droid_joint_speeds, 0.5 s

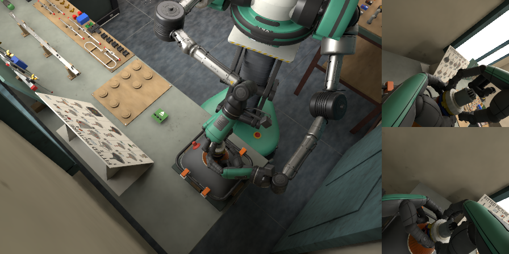R joints 104 14 -97 88 61 -89 97, 556 12 263, 0 0 -100, 92 -38 0, 42, tips 14 18 124, 24 75 126, 6 75 125, -10 42 57, -22 41 52. L joints 57 19 -39 51 120 -76 8, 559 17 236, -61 -79 -9, -79 59 18, 44, tips 14 -18 124, 23 -77 126, 7 -78 125, -10 -43 56, -22 -42 50. Torso joints 268. Base. Camera 932 95 1152, -40 -19 -90, -42 91 0

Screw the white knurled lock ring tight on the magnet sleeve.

[-0.10, -0.65, 0.03, -1.10, 0.28, -0.73, 1.02, 0.71, 0.000, 0.000, 0.000, 0.000, 0.000, 0.000, 0.000, 0.000, 0.000, 0.000, 0.000, 0.000, -0.001, 0.003, -0.003, 0.00, 0.00, 0.00, 0.00, 0.00, 0.00, 0.00, 0.69, 0.003, 0.001, 0.001, 0.000, 0.000, 0.000, 0.000, 0.000, 0.000, 0.000, 0.000, 0.000, 0.000, 0.000, 0.000, 0.001, 0.000, 0.000, 0.000]
